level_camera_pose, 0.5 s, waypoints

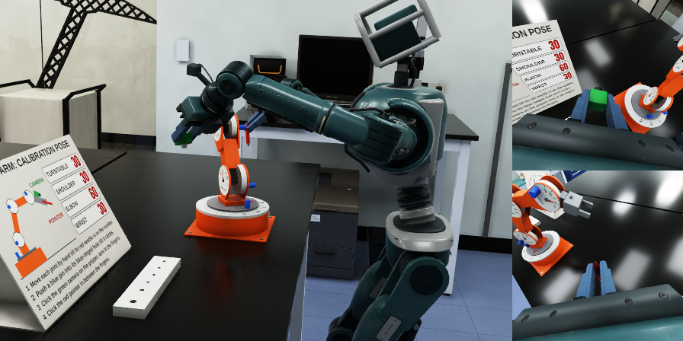R -8 342 1969, -64 58 -50, -62 -1 79, 11. L -149 262 1362, -54 67 52, 73 7 68, 29. Base. Camera 546, 1 24 97, 100 -4 0
R498586742436558450438499579011 L463566591446567552573507568029 B500500500

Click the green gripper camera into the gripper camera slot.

R498586742436558450438499579000 L463554639450569552576506565000
